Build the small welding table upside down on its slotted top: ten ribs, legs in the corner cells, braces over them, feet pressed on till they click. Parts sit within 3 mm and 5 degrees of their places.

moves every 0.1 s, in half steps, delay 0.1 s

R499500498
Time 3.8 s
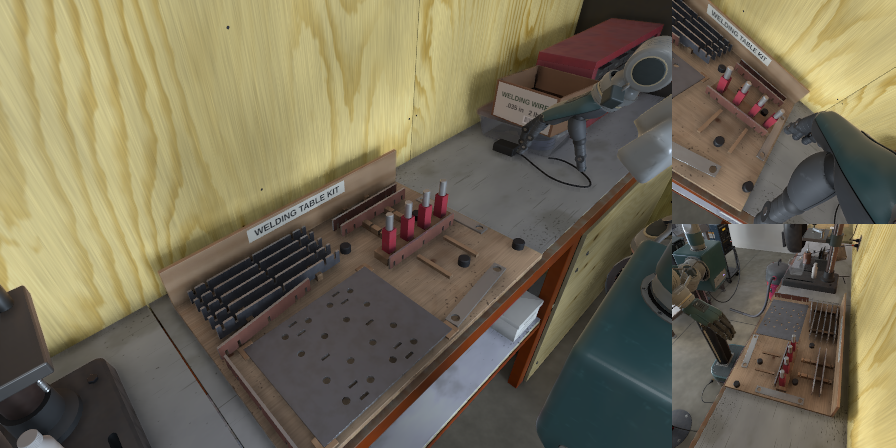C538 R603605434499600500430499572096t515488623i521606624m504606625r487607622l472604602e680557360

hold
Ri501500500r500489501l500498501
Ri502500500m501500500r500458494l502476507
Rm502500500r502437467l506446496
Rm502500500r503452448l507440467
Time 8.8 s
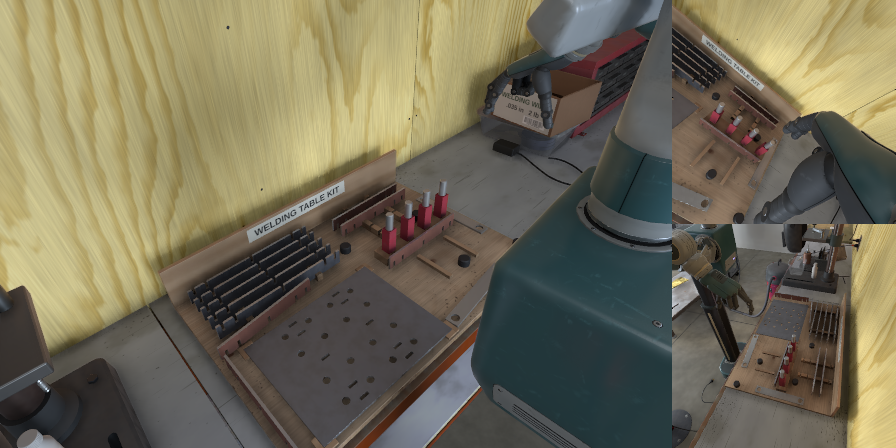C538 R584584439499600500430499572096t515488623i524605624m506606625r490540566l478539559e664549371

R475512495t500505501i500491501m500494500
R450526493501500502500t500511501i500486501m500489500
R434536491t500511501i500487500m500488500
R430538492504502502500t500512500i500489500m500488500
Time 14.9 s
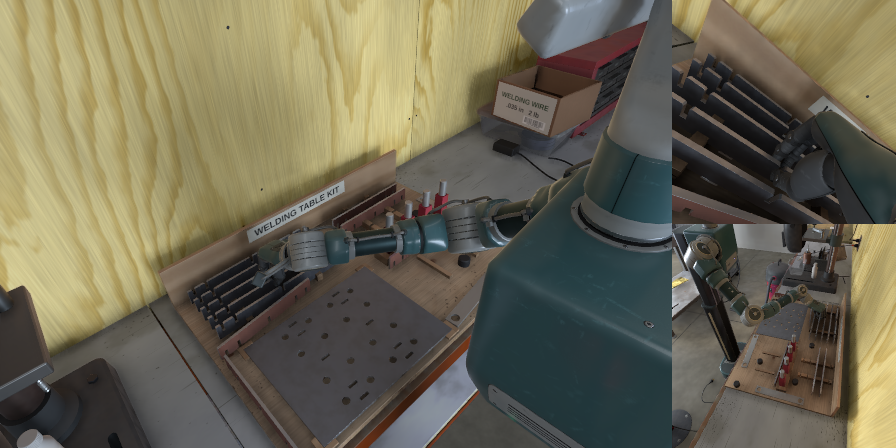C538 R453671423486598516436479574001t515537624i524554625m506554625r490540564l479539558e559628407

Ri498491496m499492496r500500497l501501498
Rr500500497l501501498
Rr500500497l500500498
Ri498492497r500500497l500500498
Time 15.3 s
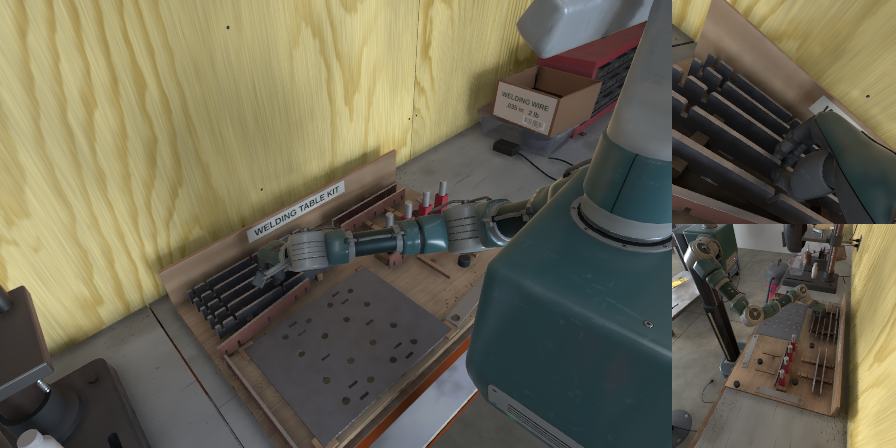C538 R453671423486598516436479574000t515538624i524553625m506553625r491540560l479540554e559628407

hold
Rr499501498l500501498
R501496497
R501494497
Rr500501499l500501499
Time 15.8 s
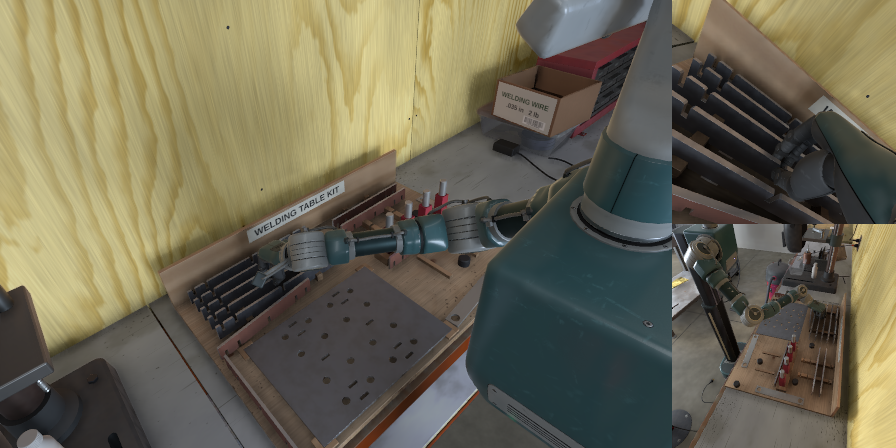C538 R453671423486598516436479574000t515538624i524553625m506553625r490541557l479541552e559628407

hold
hold
R501472497r500502499e495488511
R499446496e495480518
R503424493e496476519
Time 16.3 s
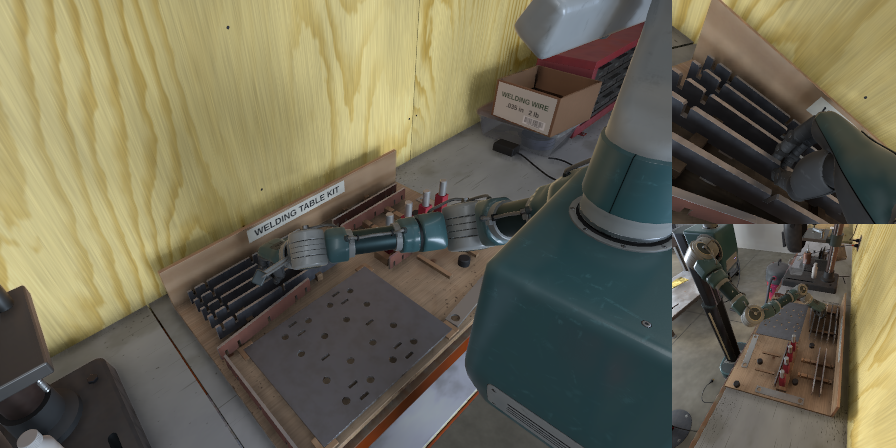C538 R453668423486598516436479574000t515538624i524553625m506553625r490542556l478542551e559628408

R513418484e501478519
R537438461499500498500e519492514
R561466436e535508506
R576492423499498496500e545518499
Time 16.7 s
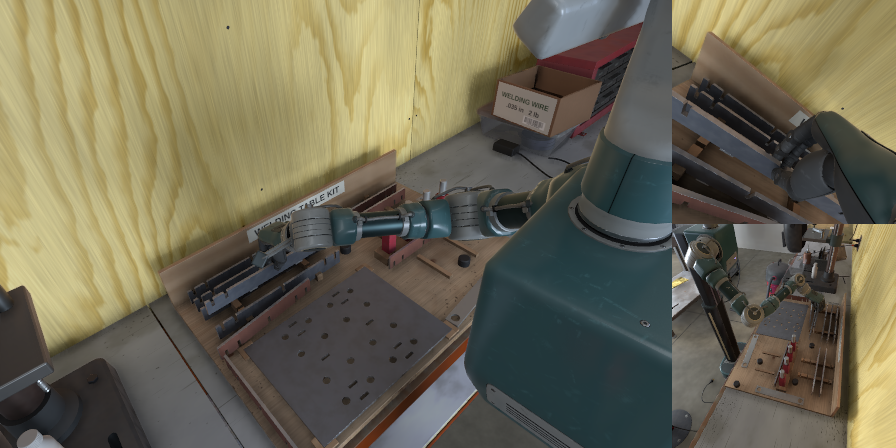C538 R459655418486598516436479574000t515538624i524553625m506553625r490543556l478542551e561624412

R577502420e544522495
R575510421498500497500e542524491
R575510421498500497500e541522490
R575508421e539522486
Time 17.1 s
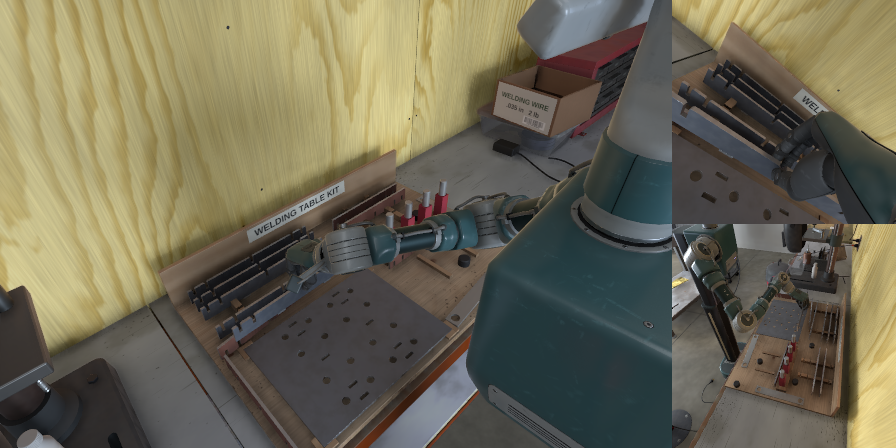C538 R475656401488598515435481574000t515538624i524553625m506553625r490543556l478542551e571629411

R577510420499498496500e538522485
R576510419e536522481
R575510421498498497500e534522480
R575510421e531524477
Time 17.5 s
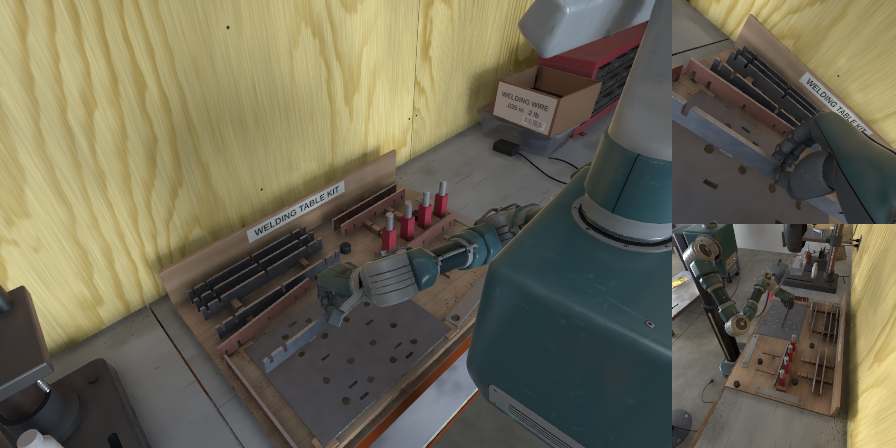C538 R492659385489598514434482573000t515538624i524553625m506553625r490543556l478542551e579634407

R575510421499500496500e528526474
R575510421499500496500e526524471
R568512426e526522471
R552520444498498497500e526516478
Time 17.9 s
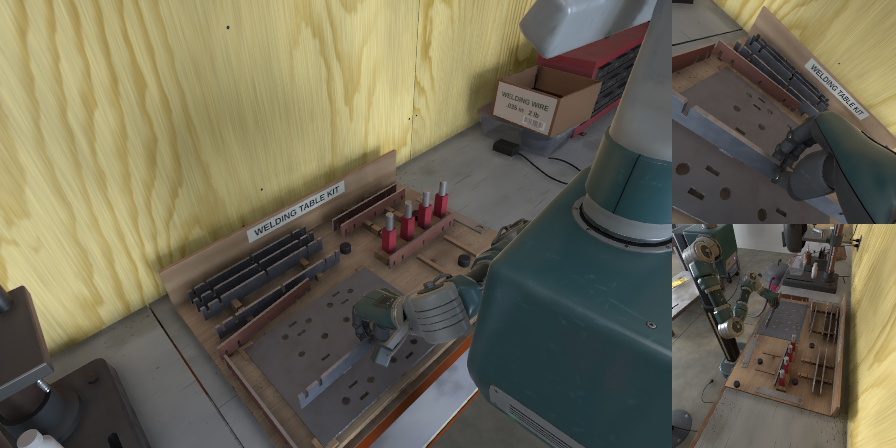C538 R508662369491599513433484573000t515538624i524553625m506553625r490543556l478542551e586639402

R530524466e522510486
R513516484e513504494
R503504493e504502499
Re499500503
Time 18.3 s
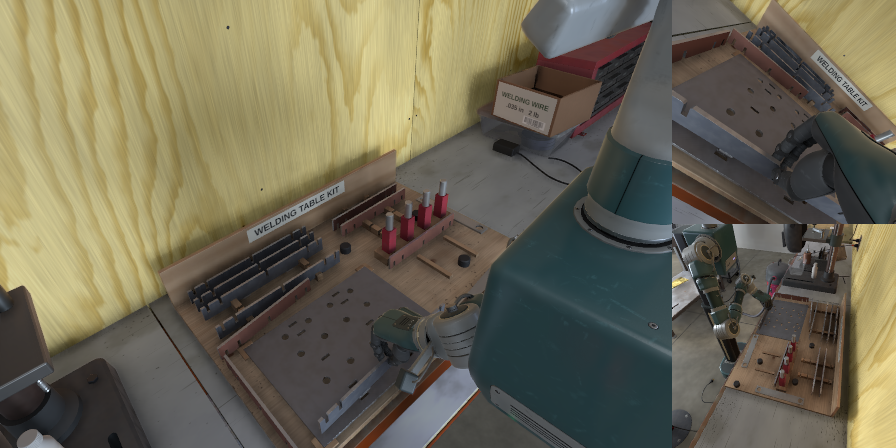C538 R514666363492599512432486572000t515538624i524553625m506553625r490543556l478542551e590642398

hold
hold
hold
R501498497
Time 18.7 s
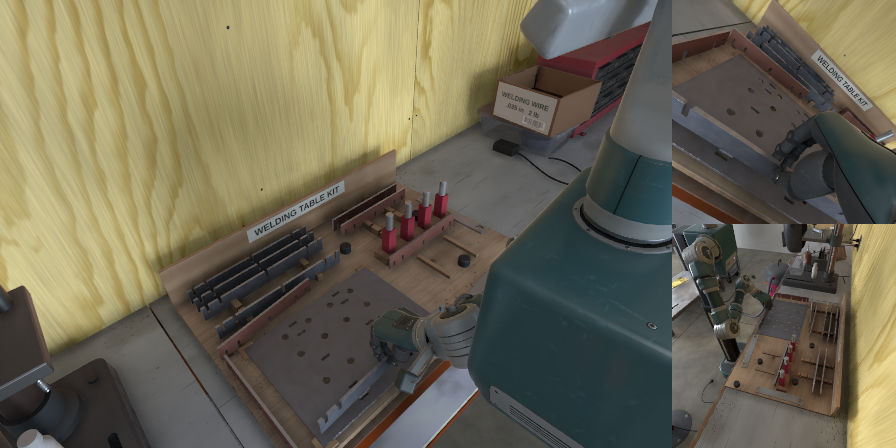C538 R514666363492599512432486572000t515538624i524553625m506553625r490543556l478542551e590642398

R501500497
hold
hold
hold
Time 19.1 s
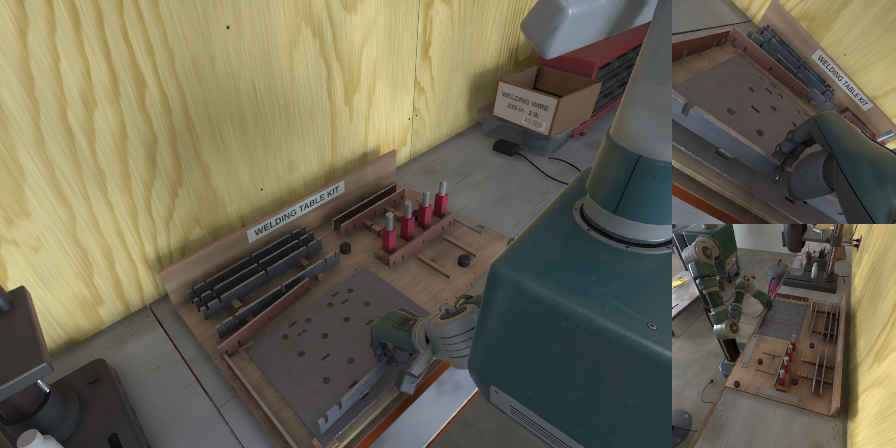C538 R514667363492599512432486572000t515538624i524553625m506553625r490543556l478542551e590642398

R498502497500504500500
R498510497497508499500
R501510497
R501506497
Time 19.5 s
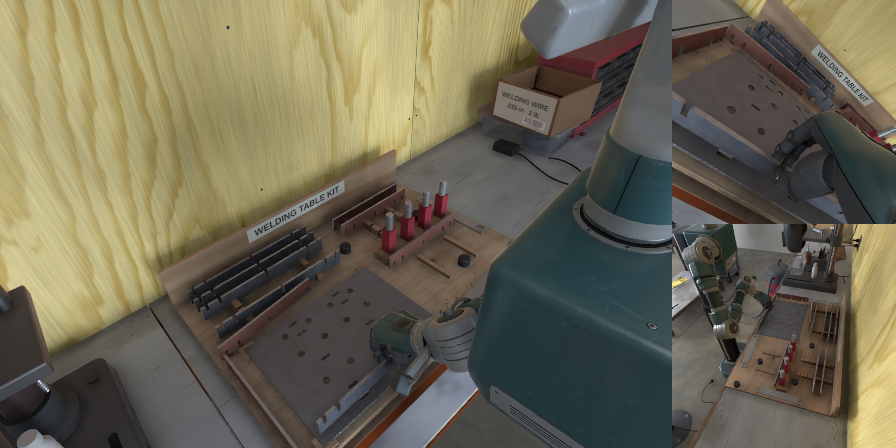C538 R514669363493599511435487575000t515538624i524553625m506553625r490543556l478542551e590642397

R501506497
R501506497
R501506497
R501506497
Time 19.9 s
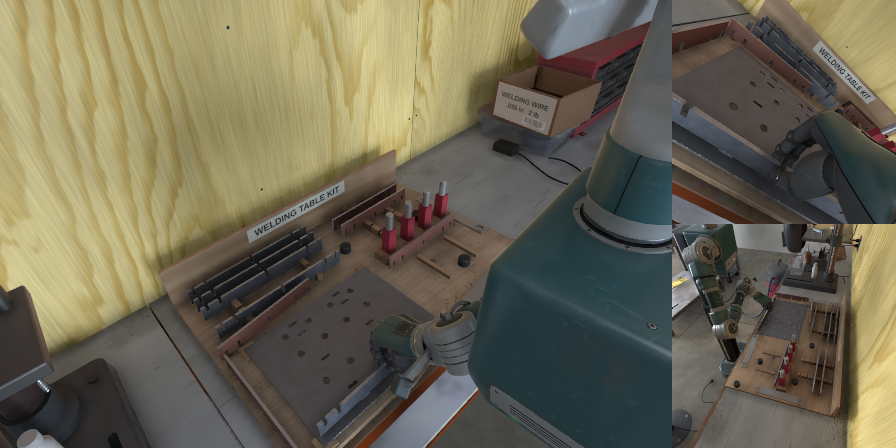C538 R514671363493599511435487575000t515538624i524553625m506553625r490543556l478542551e592643396

R501504497
R501502497
hold
R501500497
hold
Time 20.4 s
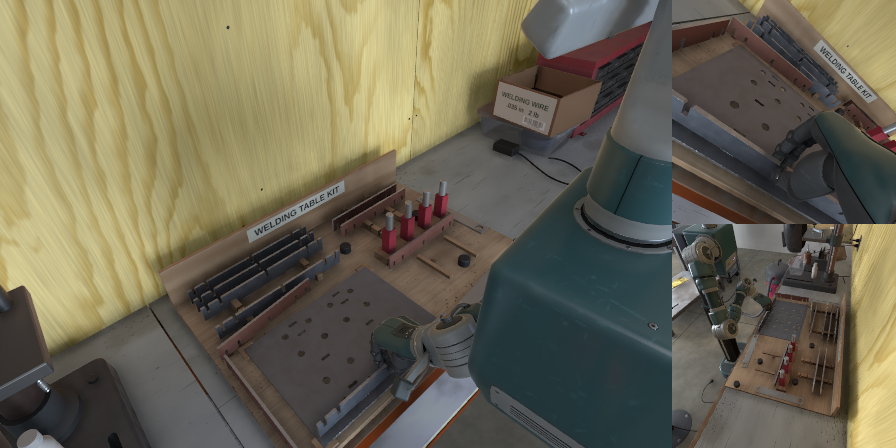C538 R514672363493599511435487575001t515538624i524553625m506553625r490543556l478542551e592643396

hold
R499502498t502508497i499495498m500497498
R499500498t500499500i500499500m500499500
Ri500501500m500501500
R499500498t500499500i500502500m500502500
Rt500499500i500503500m500503500
Rt500498500i500503500m500503500
Rt500498500
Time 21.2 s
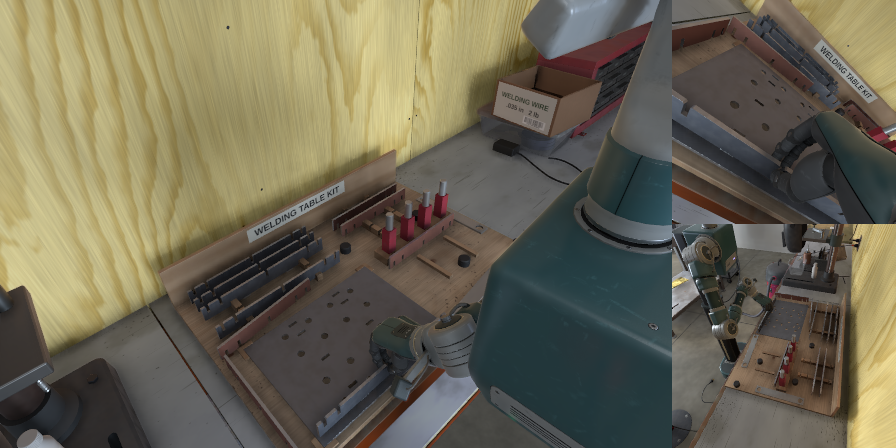C538 R514672363493599511435487575005t515535624i524555625m506556625r490543556l478542551e592643396

hold
R499496498t500498500i500504500m500504500r500499504l500498502
R497478499t500492500i500510500m500509500l501498503
R490458507501500502500t500490500i500512500m500512500r500498507l501498506e481494511
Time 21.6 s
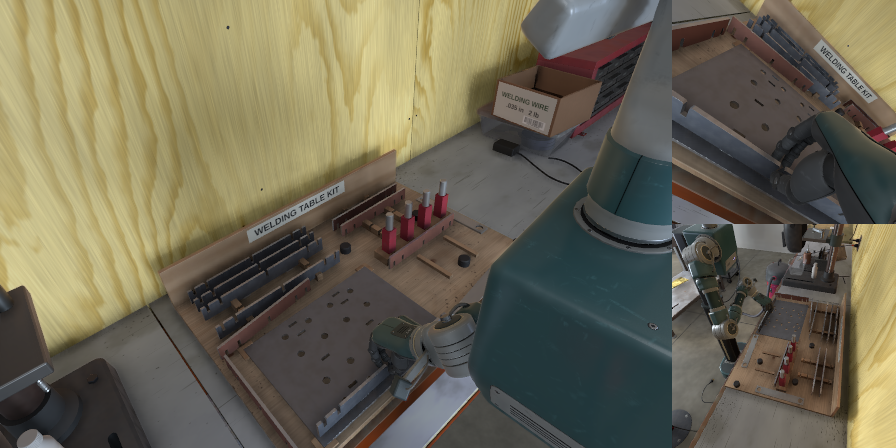C538 R514672363493599511435487575010t515533624i524558625m506558625r490543557l478541552e592643396

R467460529502500503500t500493500e472486523
R444474554504500502500r500500503l500500503e472480530
R430486568505500504500r500500502l500500502e473476532
R427492570505500504500r500500502l500500502e477476530
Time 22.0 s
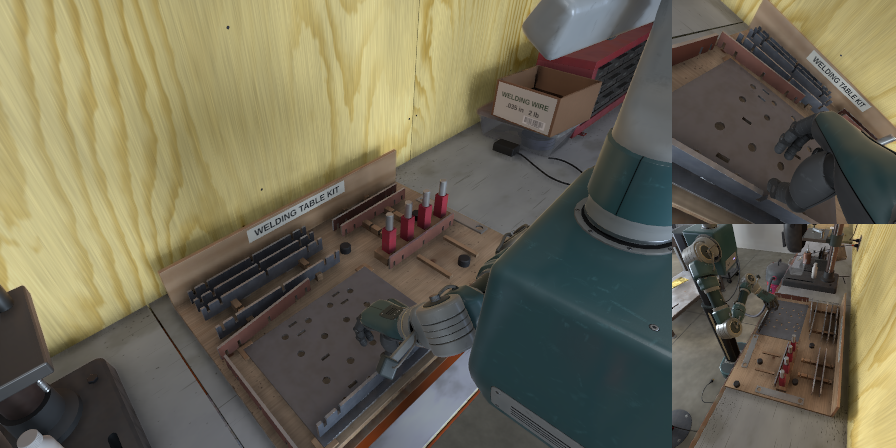C538 R507665370492599513435485575031t514524624i524570625m506570625r490541564l479539557e587640400

R427494570503500505500e477476527
R427492570504500507500r500499501e476476525
R428492572506500506500e474478522
R429494571505500504500e472480519
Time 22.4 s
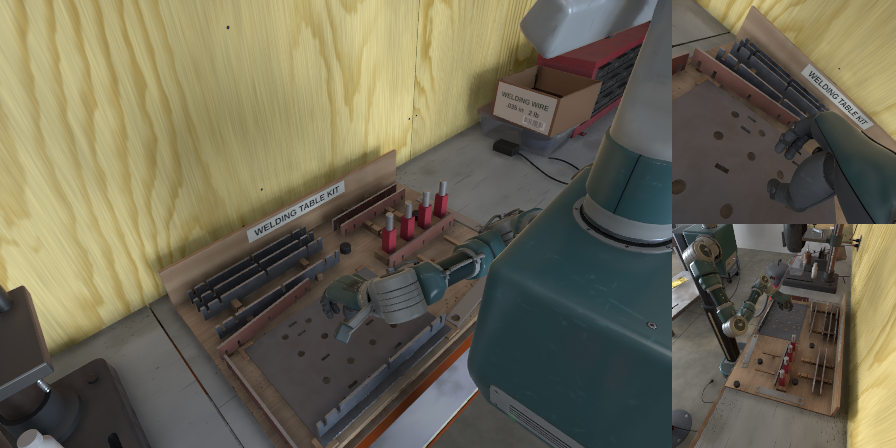C538 R491663386488598516436481574031t514524624i524570625m506570625r490541566l479539559e581635406

R428494569503500505500e469480518
R427494570504500507500e468480517
R428492572504500507500e466480513
R429494571506500506500e463480510
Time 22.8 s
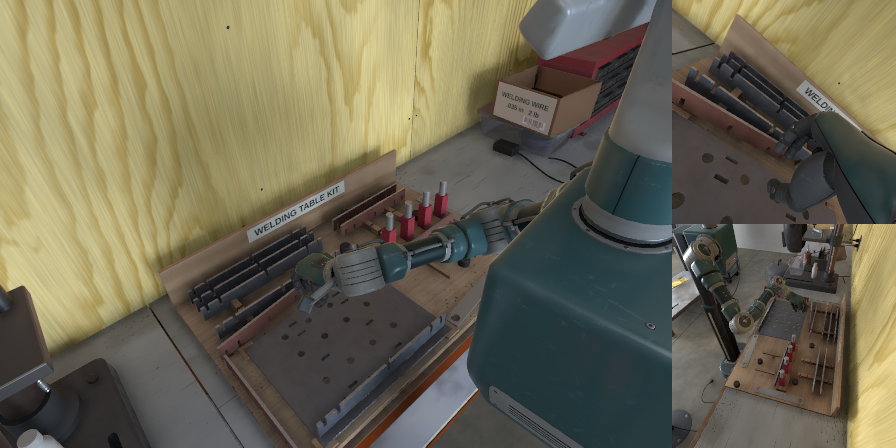C538 R473662404485597519437476574031t514524624i524570625m506570625r490540566l479539559e571630410

R428494569506500506500e459480508
R427494568505500504500e456478505
R428494569503500505500
R433498566504500507500
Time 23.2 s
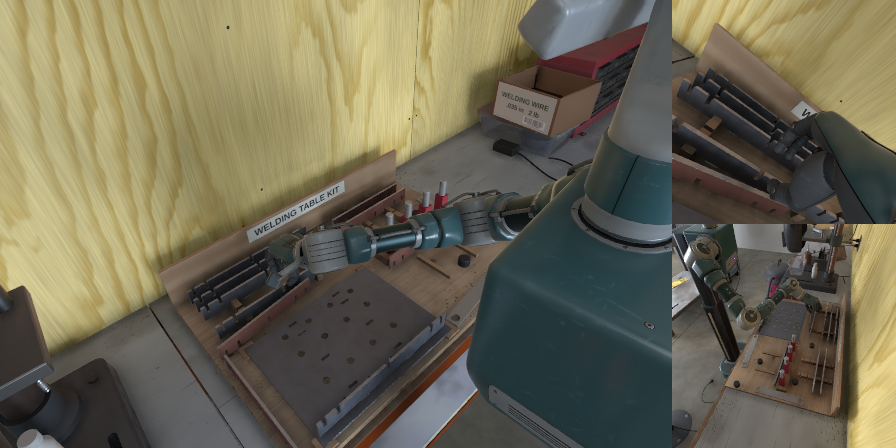C538 R459661418482596522437472573031t514524624i524570625m506570625r490540566l479539559e564626411

R452510546
R472520526504500502500
R488516511
hold
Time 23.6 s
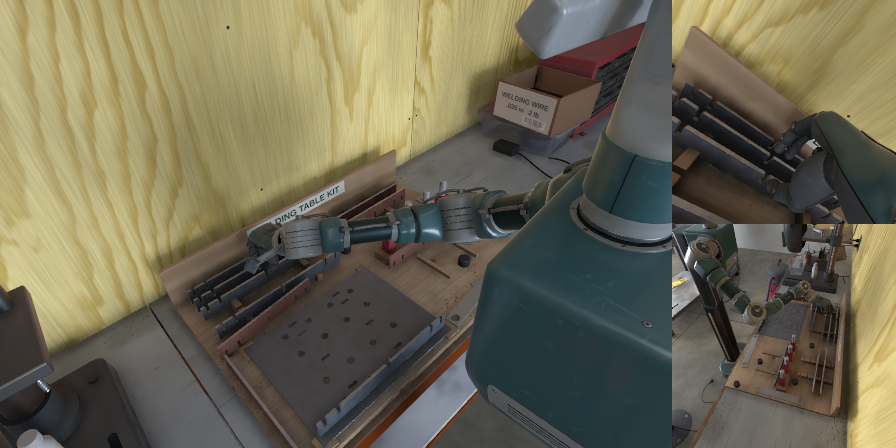C538 R448662429480595523438469572031t514524624i524570625m506570625r490540566l479539559e557624410

hold
hold
R501510494t501502500i500497500m500498500
R503522493501498502500t501504500i500495500m500496500
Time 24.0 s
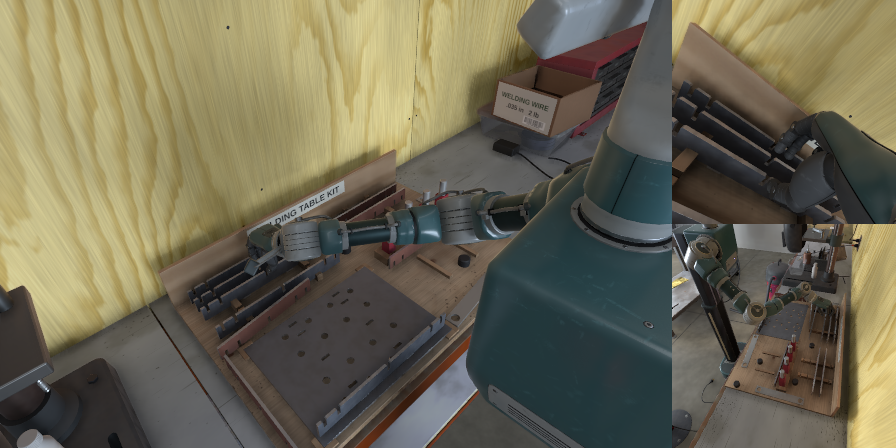C538 R448663429480595524438468572031t514524624i524570625m506570625r490540566l479539559e557624410

R504528495m500496500
R503526498500500500500t500503500i500495500m500496500
R501522497t500503500i500495500m500496500e496500498
R498520497t500503500i500495500m500496500
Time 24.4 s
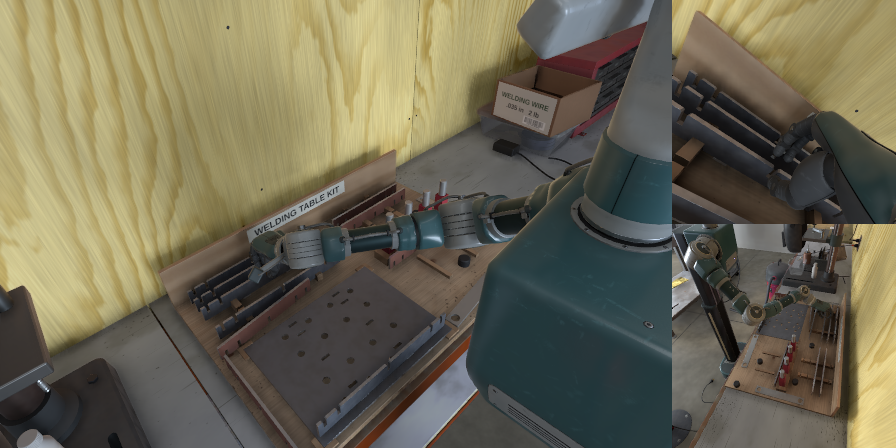C538 R448669429479595524438468572021t515528624i524564625m506565625r490540566l479539559e557626408

R499510498t500503500i500495500m500496500
Rt500503500i500495500m500496500
R500498500t500503500i500495500m500496500
Rt500503500i500495500m500496500
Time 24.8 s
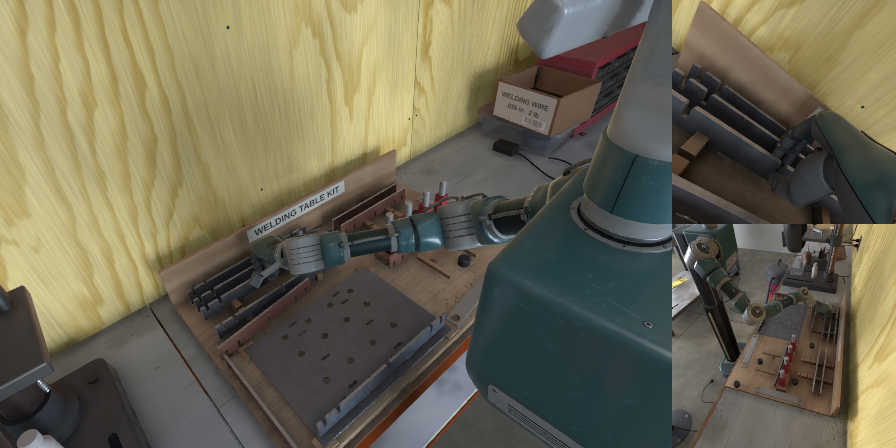C538 R448671429479595524438468572012t515532624i524557626m506560625r490540566l479539559e557626408

Rt500504500i500494500m500496500
Rm500496500
Rt499504500i499499499m500495500
Rt499499500m500495500
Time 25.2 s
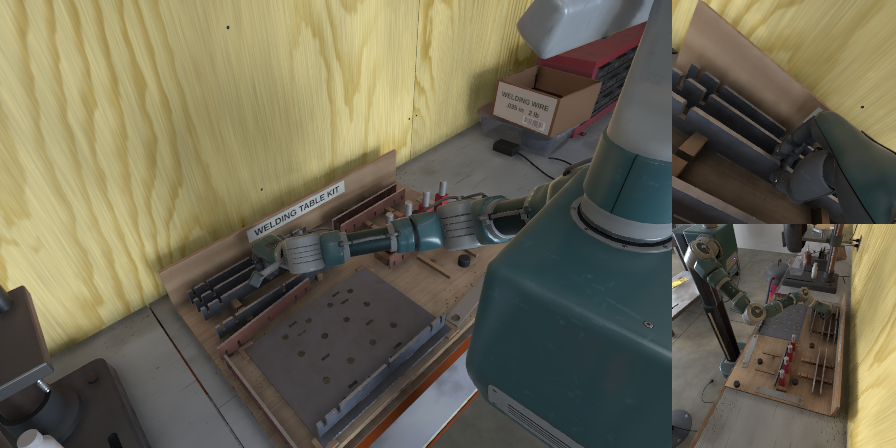C538 R448671429479595524438468572005t516535624i525553626m506556625r490540566l479539559e557626408

Rt500503499i499495498m500499499
Rt501510497i498491498m500497498r500501498l500500498
Rt502517494i498490497m499495496r500500497
Rt502518493i497490496m499494496r500500497l501500497
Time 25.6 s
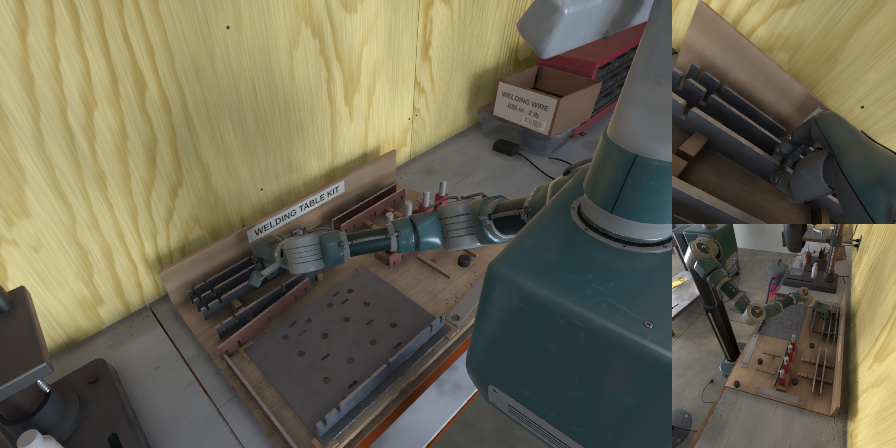C538 R448671429479595524438468572002t515536624i524552626m507553625r490540565l478539558e557626408

Rt502518494i497490496m499494497r500500497
Rr500500497l501501498
Ri497489496r500500497l501501498
R501494497r500500497l500500498
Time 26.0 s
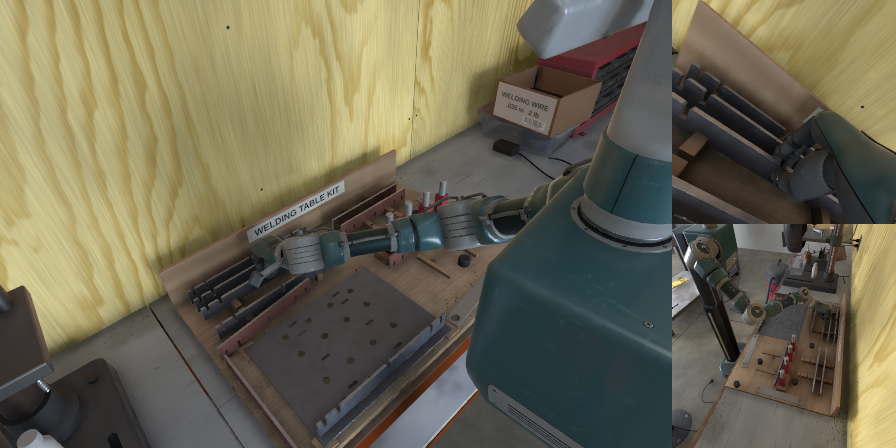C538 R448671429479595524438468572001t515537624i524552626m506553624r490540561l479540556e557626408

R501476497l500500498
R501452497r500501497l500500498
R503426493
R512416482500498500500
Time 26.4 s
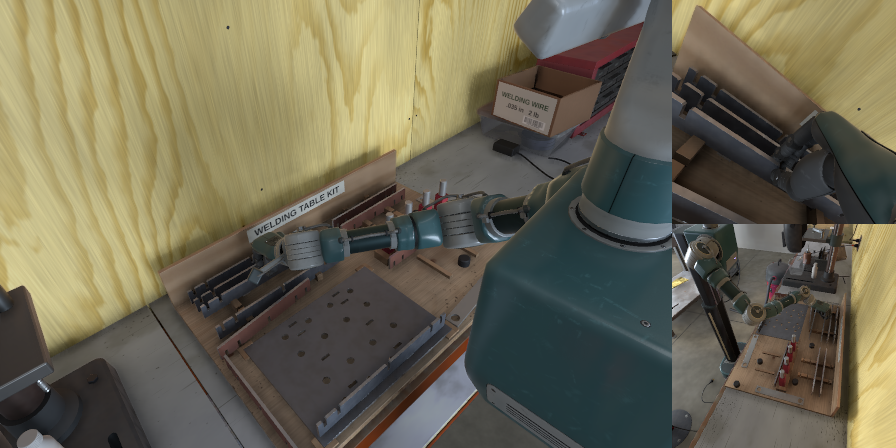C538 R448665429479595524438468572000t515536624i524551626m506552624r491541558l479540553e558624410

R537438458498498497500r499501499l500501499e522488519
R561466436497500495500e538502513
R573492422497500495500e545514503
R575502421497498495500i497491496r500502499l500501499e547520498
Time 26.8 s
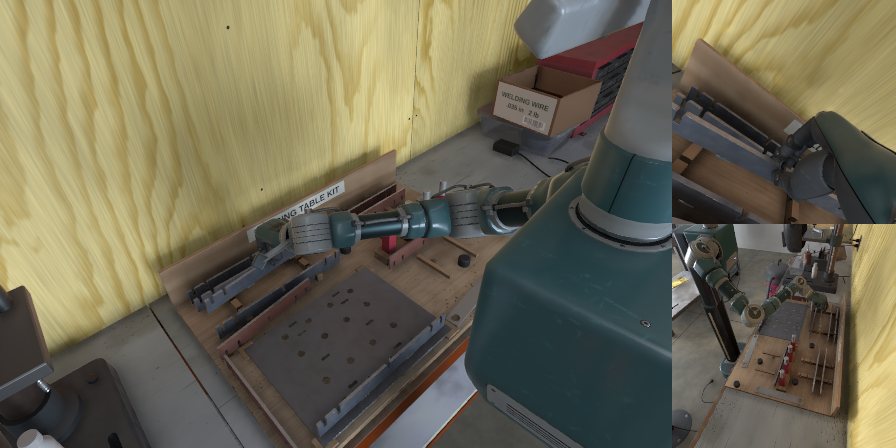C538 R455655422481596522437470572000t514536624i524551626m506553625r490542556l479541552e562624413

R575510421497498495500e546522493
R577512420497500495500e543522493
R576510419497500495500e541522490
R576510419497498495500e539520486
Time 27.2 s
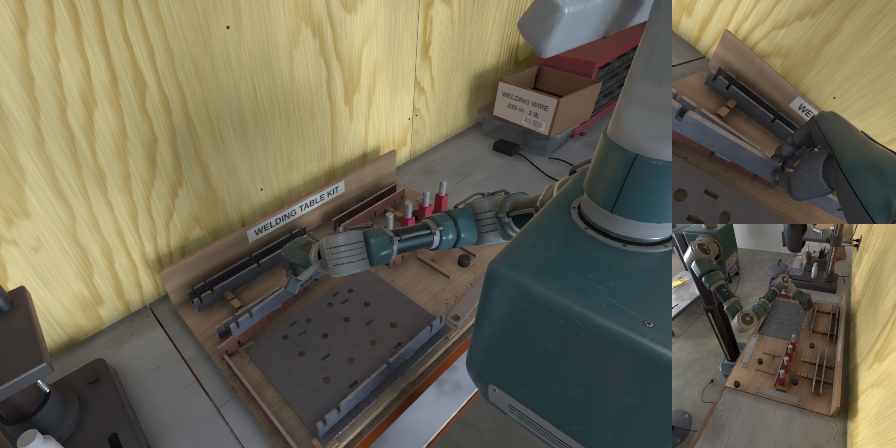C538 R472657406483596520436474572000t514536624i523551626m506553625r490543556l478542551e572628412

R575510421497498495500e538520485
R577512420497500495500e535522484
R576510419497500495500e532524479
R574510420497500495500e531524477
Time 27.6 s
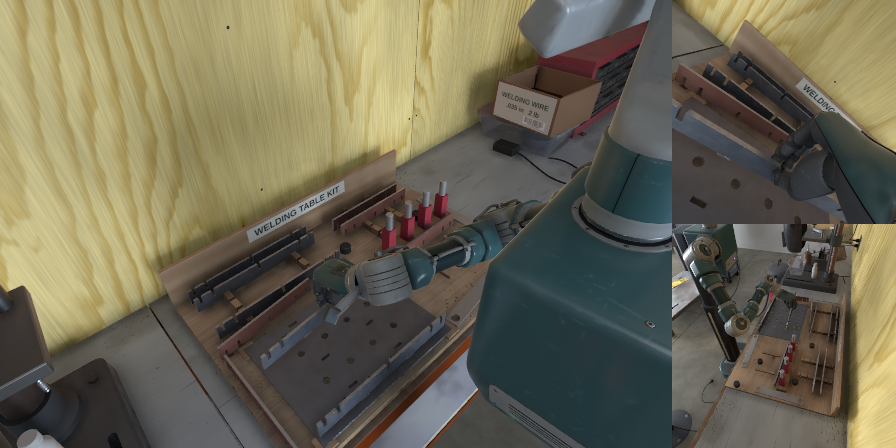C538 R489660389486597518434477572000t514537624i523551626m506553625r490543556l478542551e580633408

R573512422497498495500e529522476
R571514426497498495500e529522476
R552520444497500495500e524518479
R530524466498500497500e519512485
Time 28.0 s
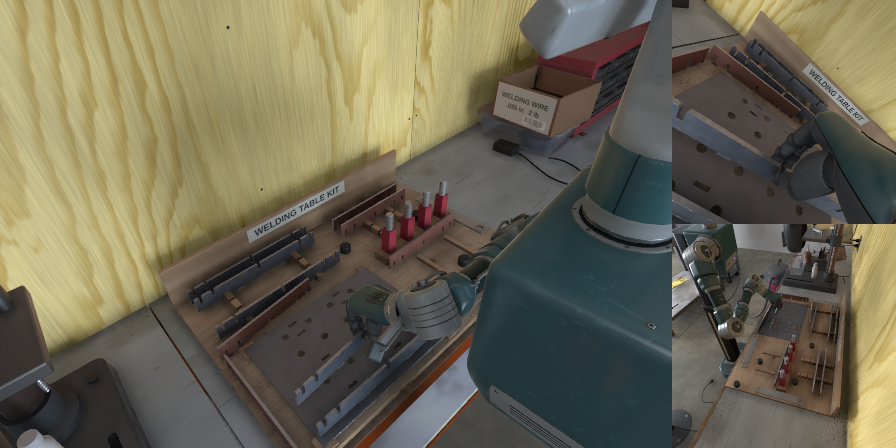C538 R505663373488598515433481572000t514537624i523551626m506553625r490543556l478542551e587638403

R511516483e510504493
Re504500499
R499498496
hold
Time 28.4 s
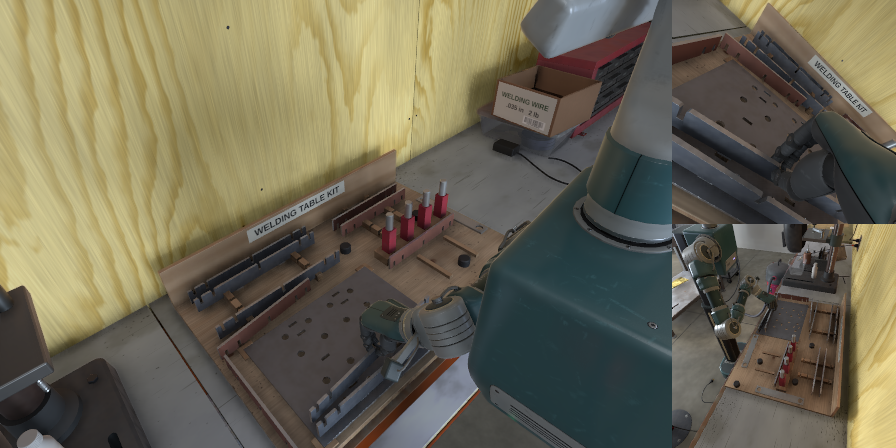C538 R509666369490598514433482572000t514537624i523551626m506553625r490543556l478542551e590639401

hold
R499498498499504498500
R499502498498508497500
R499504498498510497500
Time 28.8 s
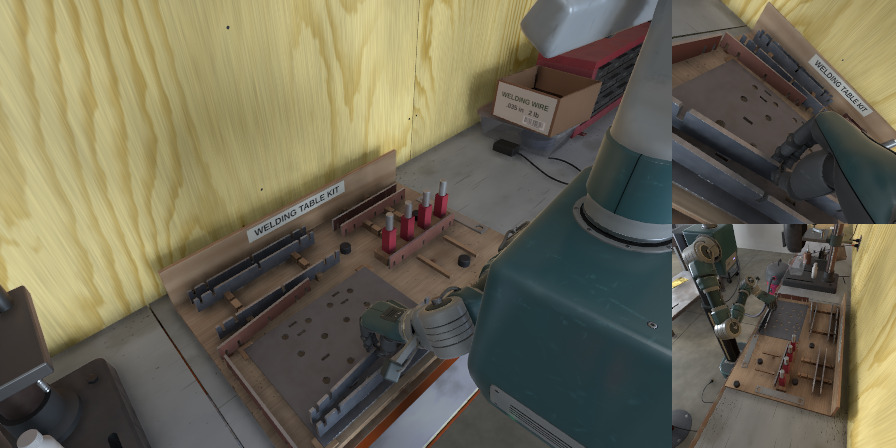C538 R509667369490599514433483572000t514537624i523551626m506553625r490543556l478542551e589640400

R499506498499510496500
R499504498
R499504496
R501506497500502500500
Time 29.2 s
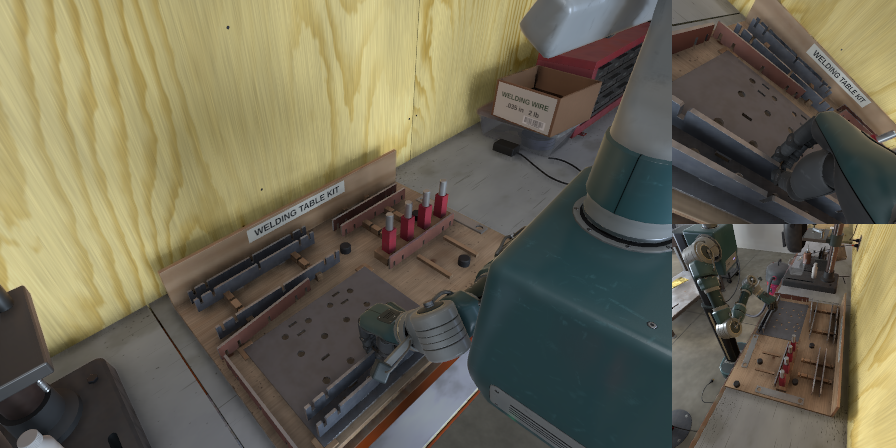C538 R509669369494599514437486577000t514537624i523551626m506553625r490543556l478542551e588641398

R501508497
R501506497500500500500
R501506497
R501504497
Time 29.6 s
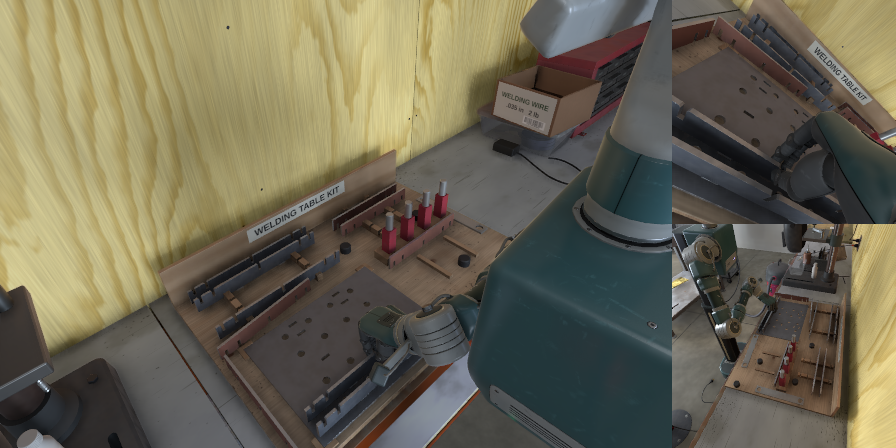C538 R509671369494599513438486577000t514537624i523551626m506553625r490543556l478542551e589642398

R501502497
R501502497
hold
hold
R499502498t501509497i499495498m500497498
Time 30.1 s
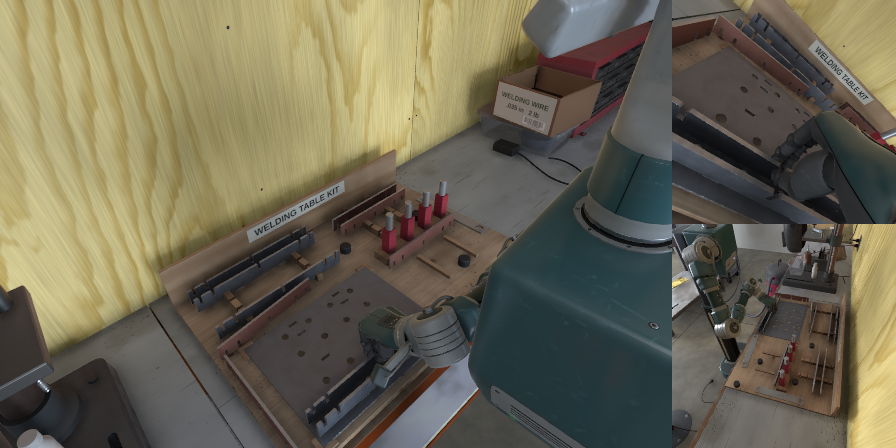C538 R509672369494599513438486577000t514537624i523551626m506553624r490543556l478542551e589642398

Rt500499500i500499500m500499500
R499500498i500501500m500501500
R499500498t500499500i500502500m500502500
R499500498t500499500i500502500m500503500
Rt500498500i500503500m500503500
Rt500496500i499504500m500503500
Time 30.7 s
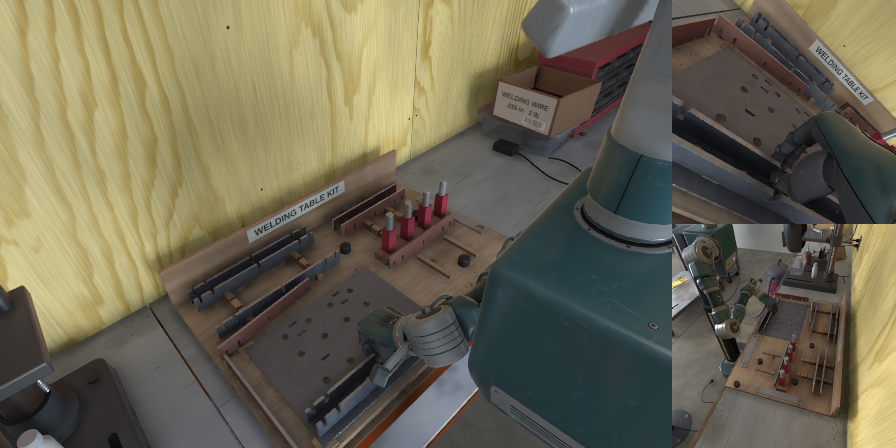C538 R509672369494599513438486577005t514534624i524554626m506555625r490543556l478542551e589642398

hold
R499496498t501499500i500505500m500502501r500499502l500499501
R497478499t501502500m500502501r500498506l501498505
R490458507501500502500r500499504l500499504e481492515
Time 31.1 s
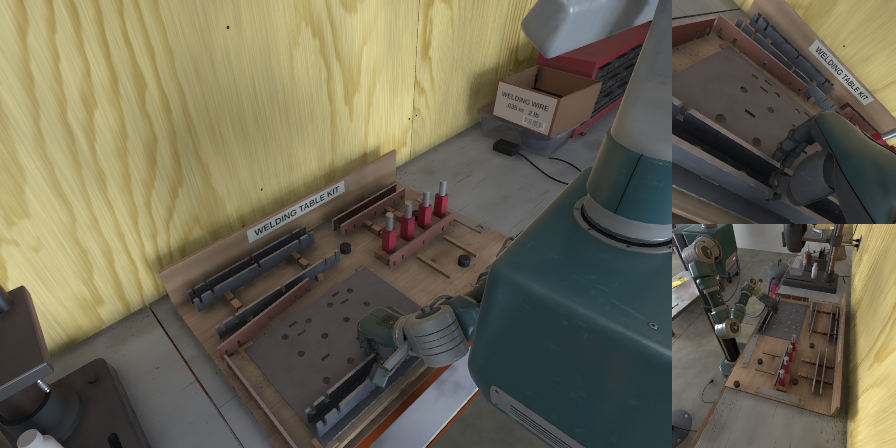C538 R509672370494599513438486577012t514531624i523558626m506558625r490543556l478542551e589642398

R467460529502498503500r500497504l500499502e473484525
R443476555504498502500r500498504l500500502e474478529
R431486570504500502500m501501500e476476528
R428492572503500505500e477476527
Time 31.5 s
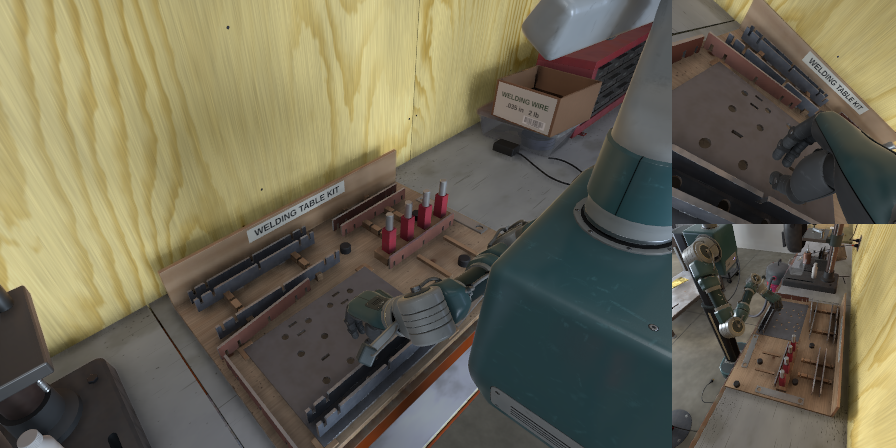C538 R500664378492599515438483576012t515533624i523560626m506559626r490539563l478540556e582638403

R429494571504498507500r500500502l500500502e476476525
R429494571e475476524
R428494572503498505500r500501501e472478519
R427494570504498507500r500501501l501499502e469478515
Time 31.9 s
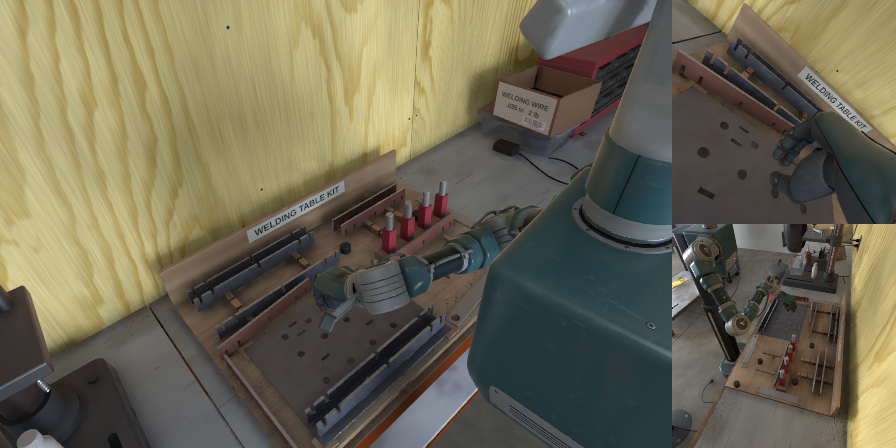C538 R484663394489598517437480575012t515533624i523560626m507560626r490539565l478540558e576633408

R427492570504498507500e467480515
R427492570504498507500e463480513
R428494572e461480509
R429494571505500504500e458478506
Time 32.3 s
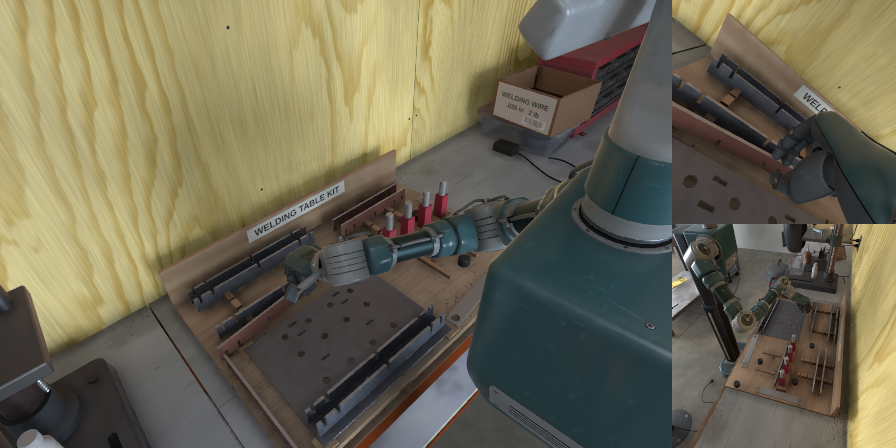C538 R470662408486597519437476574012t515533624i523561626m507560626r490540566l479539560e570629410

R429494571506500506500e456478505
R428496569504498507500e453478502
R428496569504498507500e451478499
R432498564e449476495
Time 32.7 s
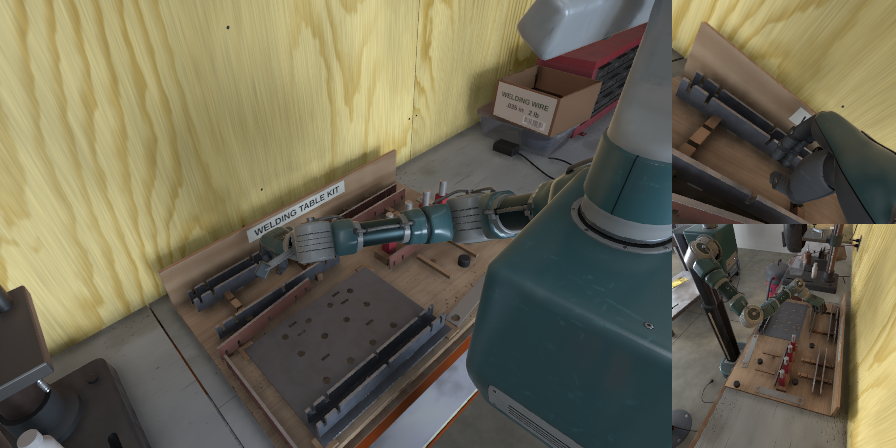C538 R452660426482596522438472573012t515533624i523561626m507560626r490540566l479539560e558623411

R451510545505498504500
R470520527
R489516509
R497504499501500502500
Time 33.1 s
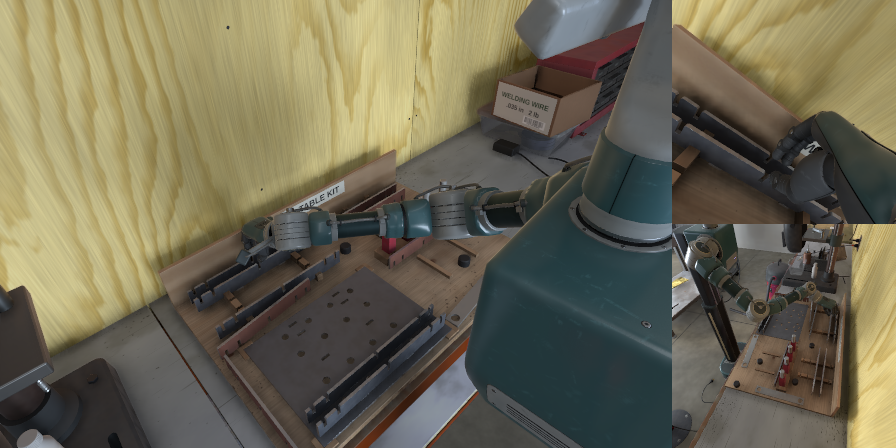C538 R443662435480595523438469572012t515533624i523561626m507560626r490540566l479539560e552621410

hold
R501500497
R501502497
R501512497
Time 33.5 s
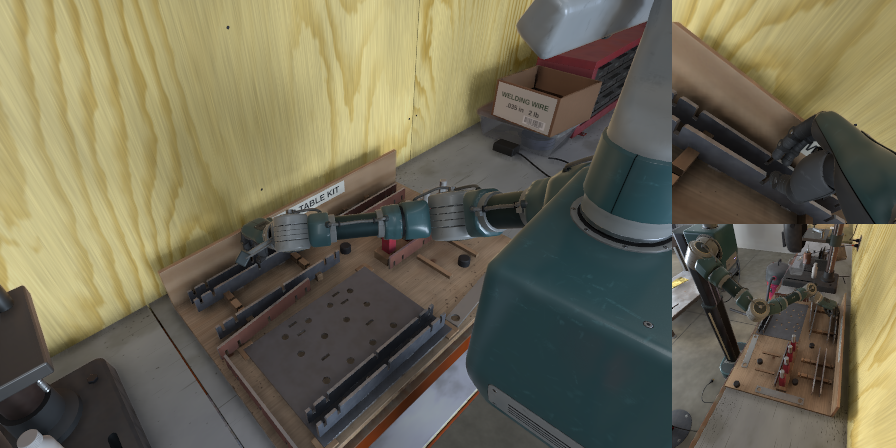C538 R442663436479595524438469572012t515533624i523561626m507560626r490540566l479539560e552622409

R501522497
R501526497
R501524497
R501522497
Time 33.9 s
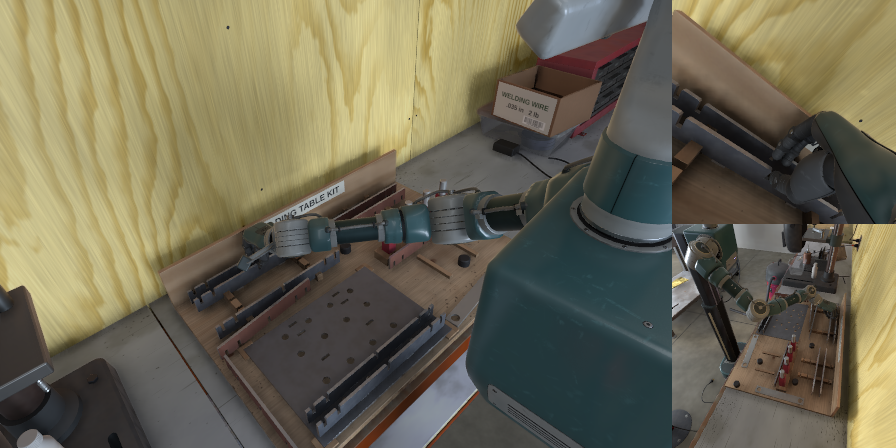C538 R442667436479595524438469572012t515533624i523561626m507560626r490540566l479539560e552623408

R501520497
R499512496
hold
hold
